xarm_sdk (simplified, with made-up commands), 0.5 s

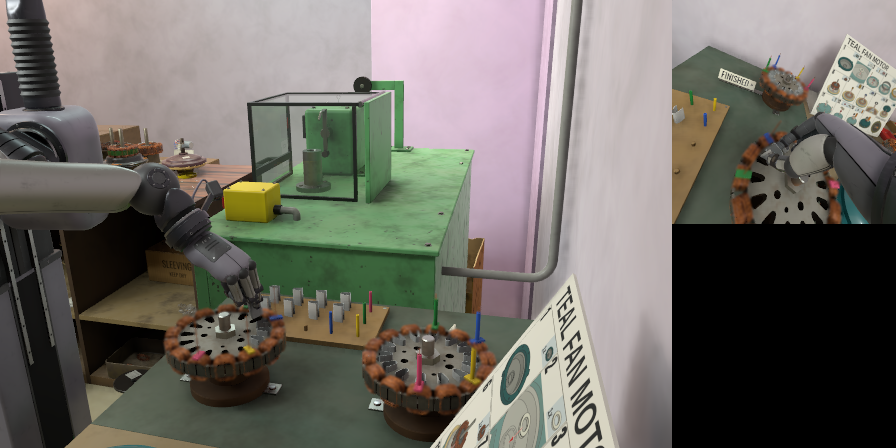R 491 -272 104, 19 28 -94, 82 -57 0, 1, tips 13 29 104, 14 48 105, 6 37 59, -8 34 53. Base. Camera 712 -982 449, -13 94 -31, 99 13 -3
arm.set_servo_cartesian([491.0, -271.7, 103.9, -179.9, -19.9, 55.2])
arm.set_gripper_position(8)
arm.move_thumb(13.1, 29.2, 104.4)
arm.move_index(13.6, 48.1, 105.2)
arm.move_middle(5.7, 37.0, 59.4)
arm.move_ring(-8.4, 34.2, 53.0)
base.move(0.0, 0.0, 0.0)

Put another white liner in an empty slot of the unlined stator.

arm.set_servo_cartesian([488.1, -270.1, 99.3, -176.0, -20.8, 49.6])
arm.set_gripper_position(0)
arm.move_thumb(13.6, 31.8, 103.7)
arm.move_index(13.8, 45.9, 104.3)
arm.move_middle(5.7, 36.9, 59.3)
arm.move_ring(-8.4, 34.7, 52.5)
base.move(0.0, 0.2, 0.0)
